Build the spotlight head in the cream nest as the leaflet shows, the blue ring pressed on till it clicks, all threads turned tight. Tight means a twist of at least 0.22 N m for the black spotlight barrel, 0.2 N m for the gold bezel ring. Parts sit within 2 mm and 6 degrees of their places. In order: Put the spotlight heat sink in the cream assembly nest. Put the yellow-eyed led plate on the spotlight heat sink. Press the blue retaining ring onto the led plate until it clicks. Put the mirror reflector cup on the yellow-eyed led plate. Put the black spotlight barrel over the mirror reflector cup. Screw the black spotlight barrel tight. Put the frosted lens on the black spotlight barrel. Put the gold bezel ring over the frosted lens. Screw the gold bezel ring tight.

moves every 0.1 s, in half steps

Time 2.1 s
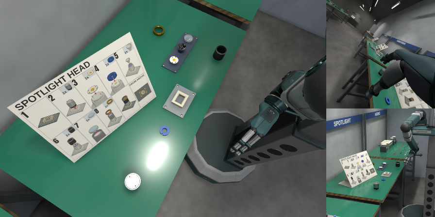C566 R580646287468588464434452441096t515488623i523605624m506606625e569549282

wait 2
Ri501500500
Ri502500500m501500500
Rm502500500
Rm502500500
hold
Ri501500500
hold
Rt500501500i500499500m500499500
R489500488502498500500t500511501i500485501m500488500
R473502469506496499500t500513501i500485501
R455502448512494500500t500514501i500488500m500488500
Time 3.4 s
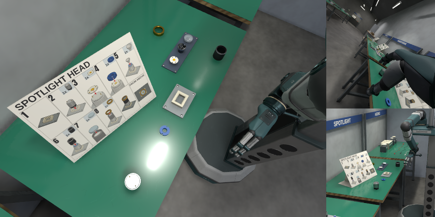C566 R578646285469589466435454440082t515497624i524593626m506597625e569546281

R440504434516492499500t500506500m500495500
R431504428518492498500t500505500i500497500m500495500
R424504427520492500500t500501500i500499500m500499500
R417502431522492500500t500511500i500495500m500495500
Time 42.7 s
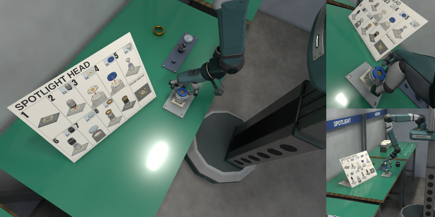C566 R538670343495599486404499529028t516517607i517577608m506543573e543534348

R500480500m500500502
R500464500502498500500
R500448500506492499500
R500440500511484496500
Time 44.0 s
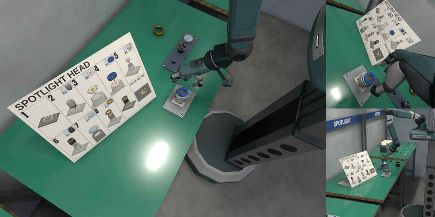C566 R538654343499600496401500514034t517514612i516583616m506543583e546516347

Rt499478515i504523513m499537546
Rt498479508i507518505m501557535
Rt499485501i506508500m502546515
R500500500t499493498i504503499m502528501
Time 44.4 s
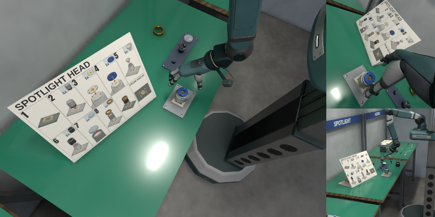C566 R538654343499600496401500514096t516490624i523604625m506600626e546516347

Rm501510499
Rt499499500
Rm500501500
Ri500502499
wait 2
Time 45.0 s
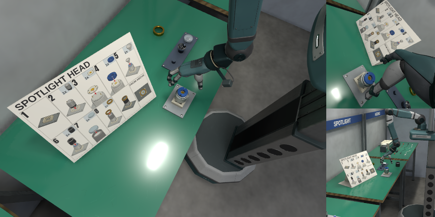C566 R538654343499600496401500514096t515488623i524602626m507606625e546516347

hold
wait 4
R501504524500508500500t500504501i500501500m500498500
R502510553500516500500t500516501i500491500m500488500
R504514579502522500500m500488500
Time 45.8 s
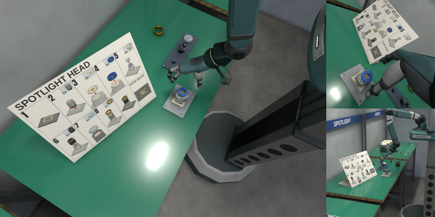C566 R538655346499600496402500518096t515491624i523601626m507604625e546517352

R505518595502526500500t500512500i500491499m500488500
R505518605502530500500t500510500i500492499m500488500
R505518607502530500500t500507500i500491500m500489500
R507518609502528500500t500505500i501500500m500499500
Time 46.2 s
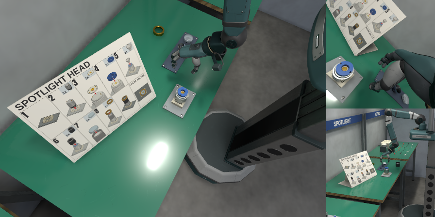C566 R539659368499600497408500539061t515509624i523586625m507585625e549520369

R507520609504526499500t500509500i500498500m500499500
R507520609504524499500t500501500i500499500m500499500
R507518609502524500500t500503500i500496500m500495500
R507518609502524498500t500497500m500497500
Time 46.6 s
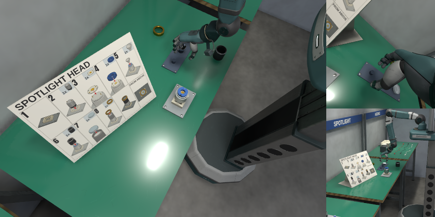C566 R540663387499600498415500553056t515514624i524584626m507584625e557523384

R507518607502522498500
R506522601502518500500
R507528588502516500500
R505532556502510500500
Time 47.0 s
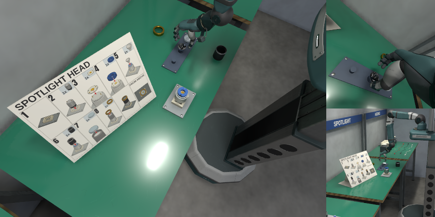C566 R541668410500600499425500566055t515512624i524582626m507582625e564527395

R505534524
R504522507
hold
hold
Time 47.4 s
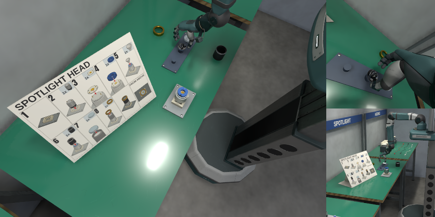C566 R541673413500600500426500568055t515512624i524582626m507582625e565532397

R500500500
hold
hold
hold
R499514496500498500500
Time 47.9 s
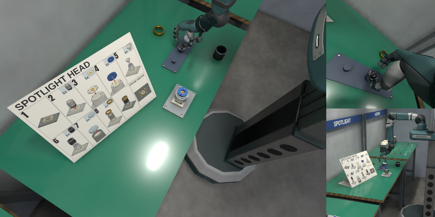C566 R541673413500600500426500568055t515512624i524582626m507582625e565532397

R499528494
R497532495
R500528498
R500516500
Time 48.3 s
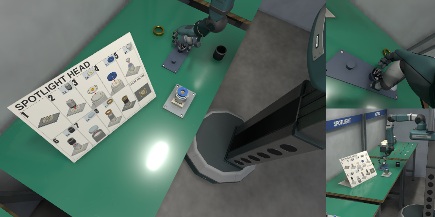C566 R541679412500600500426500567055t515512624i524582626m507582625e564538397

hold
R500500500
hold
R500500500t500505500i500495500m500495500
hold
Ri500495500m500495500
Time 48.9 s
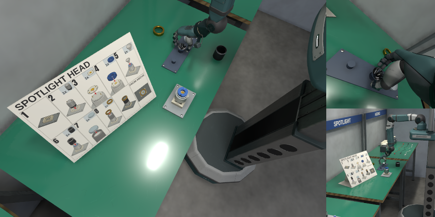C566 R541680412500600500426500567049t515515625i524579626m507579625e564539397

Rt500504500i500495500m500495500
Rt500504500i500495500m500495500
Rt500504500i500494500m500495500
Rt500504500i500494500m500495500
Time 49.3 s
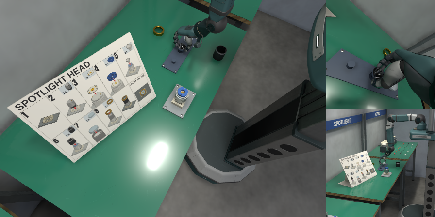C566 R541680412500600500426500567039t515519625i524573626m507573625e564539397

Rt500504500i500494500m500495500
Rt500501500i500499500m500499500
Rt500505499i500498499m500498499
Ri500499499m500499499
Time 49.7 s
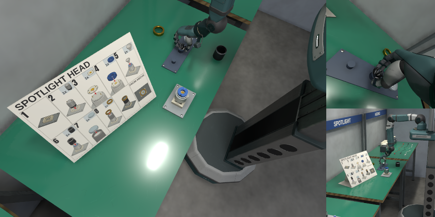C566 R541680412500600500426500567036t515520625i524570626m507571626e564539397

Rt500506499i500497499m500497499
hold
hold
R499472496500498500500
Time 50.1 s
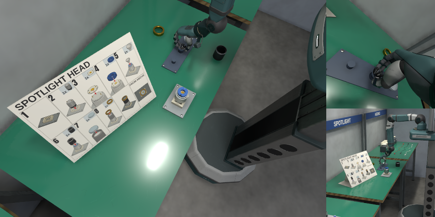C566 R541680412500600500426500567035t515520624i524569625m507571625e564539397

R499446486500496500500
R499438455500490500500
R496446421500484500500
R494458397500478500500
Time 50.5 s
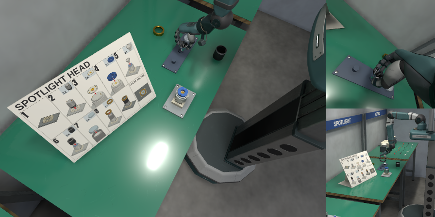C566 R541670406500600500423500563035t515520624i524569625m507571625e561527392

R494468387500474500500
R495472385500472500500
R495472383498472500500
R493472381498470500500
